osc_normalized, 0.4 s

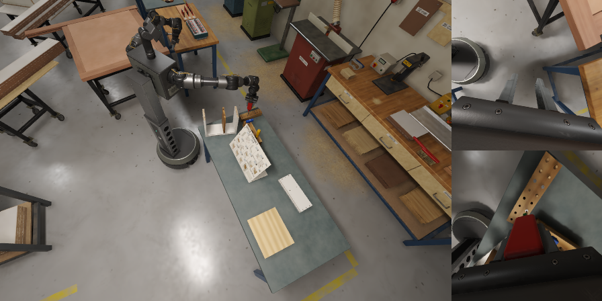R 498 -663 208, 0 1 -100, 29 -96 -1, 42. L 589 409 295, -17 30 -94, 87 50 0, 35. Base. Camera -658 -1178 1575, 40 26 -88, 60 -80 4

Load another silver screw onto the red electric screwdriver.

[0.002, 0.001, 0.056, 0.000, 0.000, 0.000, 0.41, 0.000, 0.000, 0.000, 0.000, 0.000, 0.000, 0.37, 0.000, 0.000, 0.000]
